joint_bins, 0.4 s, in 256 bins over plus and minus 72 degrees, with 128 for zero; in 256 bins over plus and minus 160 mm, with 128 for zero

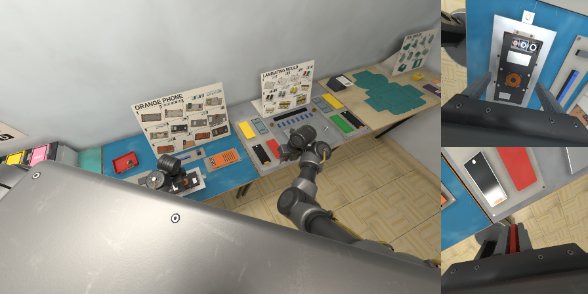R joints 26 -10 22 76 -68 -109 -150, 532 -211 141, 0 0 -100, 36 -93 0, 16. L joints -14 -7 17 110 -25 -96 -46, 309 287 64, 0 0 -100, 80 60 0, 94. Torso joints 945. Base. Camera 116 17 841, 50 13 -86, 26 -97 0

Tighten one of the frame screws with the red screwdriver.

128 128 129 129 128 128 128 1 128 128 128 128 128 128 128 218 128 115 127 137
